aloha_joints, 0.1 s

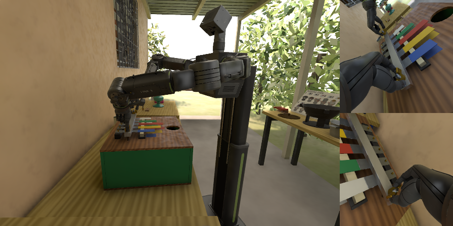R joints 105 43 -125 114 50 -44 73, 525 -125 1074, 0 0 -100, 94 34 0, 9, tips 8 24 104, 13 54 105, 6 36 61, -8 34 54, -18 33 49. L joints 83 38 -95 68 125 -67 -77, 573 166 1074, 0 -1 -100, 9 100 -1, 9, tips 16 -24 104, 13 -55 105, 6 -36 60, -8 -34 53, -18 -33 49. Torso joints 877. Base. Camera 587 861 1318, -27 -93 -25, -96 28 2
[1.455, 0.669, -1.658, 1.180, 2.189, -1.167, -1.340, 0.12, 0.016, -0.024, 0.104, 0.013, -0.055, 0.105, 0.006, -0.036, 0.060, -0.008, -0.034, 0.053, -0.018, -0.033, 0.049, 1.832, 0.742, -2.184, 1.985, 0.869, -0.760, 1.272, 0.11, 0.008, 0.024, 0.104, 0.013, 0.054, 0.105, 0.006, 0.036, 0.061, -0.008, 0.034, 0.054, -0.018, 0.033, 0.049, 0.877, 0.000, 0.000, 0.000]

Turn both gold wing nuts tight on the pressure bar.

[1.451, 0.589, -1.648, 1.043, 2.219, -1.324, -1.541, 0.11, 0.013, -0.024, 0.104, 0.013, -0.054, 0.105, 0.006, -0.037, 0.061, -0.008, -0.034, 0.053, -0.018, -0.033, 0.049, 1.790, 0.695, -2.124, 2.004, 0.821, -0.989, 1.548, 0.10, 0.012, 0.024, 0.104, 0.012, 0.054, 0.105, 0.006, 0.036, 0.061, -0.008, 0.034, 0.054, -0.017, 0.033, 0.049, 0.877, 0.000, 0.000, 0.000]
